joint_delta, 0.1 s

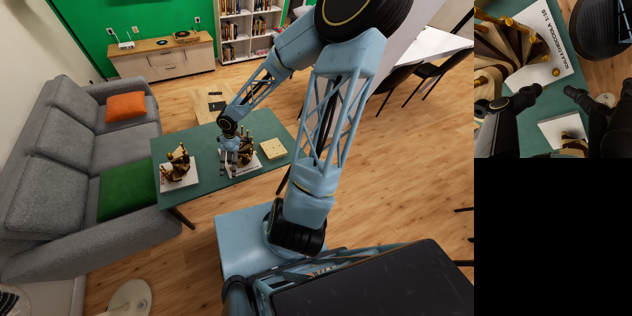R joints 32 30 50 134 -45 34 -105, 503 89 914, 0 -1 -100, -93 37 -1, 40, tips 0 -33 176, 30 124 157, 0 31 178, -30 125 157. Torso joints 499. Base. Camera 8 185 1639, 54 -14 -83, -25 -97 0

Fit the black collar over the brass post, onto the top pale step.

R551461547452608567520501t500499500i500500501m500500500r500500500 B500500500
